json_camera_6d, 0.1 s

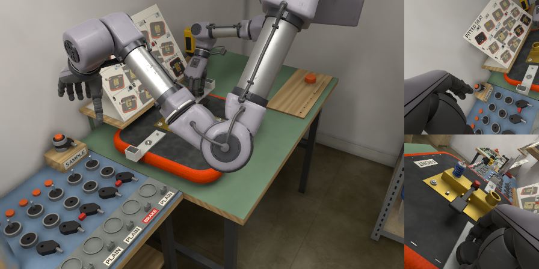R -12 -177 1541, 4 79 62, -49 56 -67, 31, tips 14 23 124, 23 70 125, 5 69 125, -11 40 60, -27 37 55. L -261 -68 889, -4 81 58, 51 52 -69, 96, tips 15 12 123, 26 -105 124, 5 -106 125, -16 -106 122, -40 -102 103. Base. Camera 893, -3 -79 -62
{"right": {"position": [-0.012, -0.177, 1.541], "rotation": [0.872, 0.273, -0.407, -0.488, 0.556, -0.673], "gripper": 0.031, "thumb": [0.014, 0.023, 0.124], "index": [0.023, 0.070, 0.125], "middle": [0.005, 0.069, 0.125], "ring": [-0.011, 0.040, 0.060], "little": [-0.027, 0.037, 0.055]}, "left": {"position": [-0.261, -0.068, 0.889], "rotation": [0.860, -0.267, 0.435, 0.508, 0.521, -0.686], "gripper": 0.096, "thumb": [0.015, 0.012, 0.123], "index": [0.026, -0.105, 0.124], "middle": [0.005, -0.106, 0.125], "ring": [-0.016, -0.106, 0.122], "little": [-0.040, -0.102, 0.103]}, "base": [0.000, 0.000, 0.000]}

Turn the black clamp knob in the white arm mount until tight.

{"right": {"position": [-0.012, -0.177, 1.541], "rotation": [0.533, 0.508, -0.677, -0.845, 0.351, -0.403], "gripper": 0.017, "thumb": [0.018, 0.054, 0.114], "index": [0.022, 0.053, 0.121], "middle": [0.005, 0.053, 0.119], "ring": [-0.011, 0.041, 0.057], "little": [-0.027, 0.038, 0.053]}, "left": {"position": [-0.261, -0.068, 0.889], "rotation": [0.860, -0.266, 0.435, 0.508, 0.520, -0.686], "gripper": 0.096, "thumb": [0.015, 0.012, 0.123], "index": [0.026, -0.105, 0.124], "middle": [0.005, -0.106, 0.125], "ring": [-0.016, -0.106, 0.122], "little": [-0.040, -0.102, 0.103]}, "base": [0.000, 0.000, 0.000]}
